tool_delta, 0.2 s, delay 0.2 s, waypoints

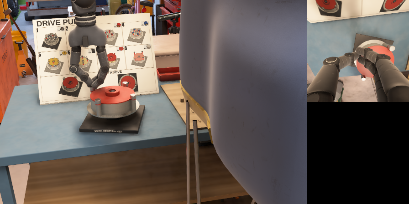R -200 415 1070, 0 100 0, 100 0 3, 0, tips 0 -7 174, 15 4 176, -15 10 178. Camera 534, -1 42 91, 100 2 0

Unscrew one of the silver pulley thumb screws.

R501497500500500409500t500510495i500495497m500488494
